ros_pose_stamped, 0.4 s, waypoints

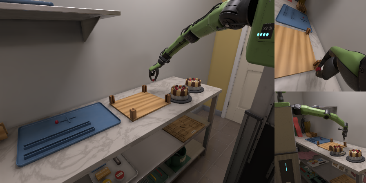R 161 -752 956, 0 0 -100, 95 -31 0, 4, tips 15 34 125, 15 62 125, 7 44 66, -10 42 59. Base. Camera 594 289 1323, -25 -89 -39, -96 28 -3
pose: {position: {x: 0.1610, y: -0.7523, z: 0.9557}, orientation: {x: 0.809, y: 0.588, z: 0.002, w: 0.000}}
gripper: {position: 0.0037}
thumb: {thumb_x: 0.0151, thumb_y: 0.0343, thumb_z: 0.1246}
index: {index_x: 0.0153, index_y: 0.0620, index_z: 0.1255}
middle: {middle_x: 0.0067, middle_y: 0.0439, middle_z: 0.0664}
ring: {ring_x: -0.0100, ring_y: 0.0416, ring_z: 0.0594}
base: {forward: 0.0000, left: 0.0000, turn_left: 0.000}

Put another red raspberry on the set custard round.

pose: {position: {x: 0.1618, y: -0.7517, z: 0.9567}, orientation: {x: 0.809, y: 0.588, z: 0.001, w: 0.001}}
gripper: {position: 0.0000}
thumb: {thumb_x: 0.0153, thumb_y: 0.0424, thumb_z: 0.1220}
index: {index_x: 0.0163, index_y: 0.0550, index_z: 0.1236}
middle: {middle_x: 0.0066, middle_y: 0.0439, middle_z: 0.0662}
ring: {ring_x: -0.0100, ring_y: 0.0416, ring_z: 0.0593}
base: {forward: -0.0899, left: 0.0079, turn_left: -0.184}
